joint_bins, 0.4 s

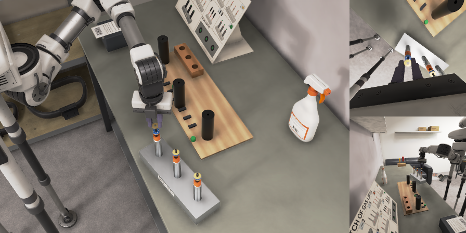R joints -33 109 83 127 70 85 -153, 551 -203 212, 0 1 -100, 86 -51 0, 19. Torso joints 652. Base. Camera 318 -953 1209, 23 58 -78, 91 -42 -4

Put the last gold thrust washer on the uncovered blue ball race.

129 124 139 131 137 122 128 34 128 128 128 128
